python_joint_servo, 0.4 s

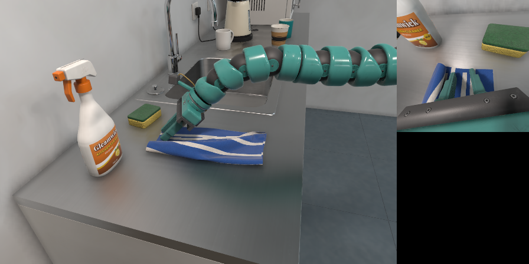R joints -1 28 -8 3 2 -17 -6, 948 50 930, 67 27 -70, 37 -93 0, 31. Torso joints 615. Camera 629 625 1350, 30 -78 -55, -94 -33 -5
arm.servo_j([-0.022, 0.486, -0.145, 0.060, 0.037, -0.300, -0.097])
arm.gripper.move(0.031)
torso.move(0.615)

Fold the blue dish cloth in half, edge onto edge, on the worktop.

arm.servo_j([-0.024, 0.490, -0.143, 0.054, 0.043, -0.296, -0.098])
arm.gripper.move(0.027)
